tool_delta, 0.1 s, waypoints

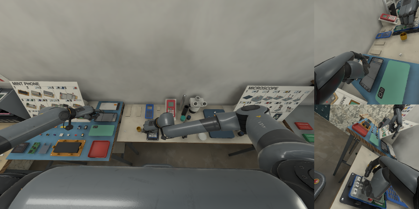R -50 711 251, 1 100 -1, -98 1 18, 0, tips 17 33 108, 25 56 109, 6 44 67, -13 41 60. L -410 617 310, 0 100 1, -58 1 -81, 0, tips 35 -77 95, 30 -110 121, 6 -40 65, -13 -37 59. Base. Camera 758, 0 83 56, 100 0 0

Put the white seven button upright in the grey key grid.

R500501502500500501501t500504498i500497499m500500500r500500500 L501500500t500500500i500500500m500500500r500500500 B501500500
